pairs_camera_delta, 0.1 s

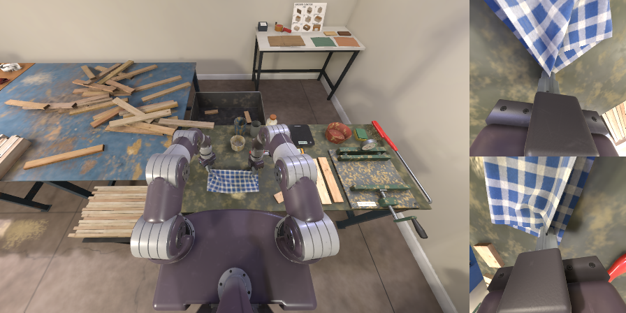R 125 98 981, 1 73 69, -44 -62 66, 2. L -162 82 991, 0 72 70, -69 50 -51, 2. Base. Head 0 57. Camera 1694, 0 -54 -84

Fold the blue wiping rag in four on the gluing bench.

R: position x=+0 y=-1 z=+2 rotation rx=-0.1 ry=-0.1 rz=-0.1 grip=+15 | L: position x=+1 y=-2 z=+0 rotation rx=+0.0 ry=+0.0 rz=+0.1 grip=+15 | base forward=+0 left=+0 turn_left=+0.0
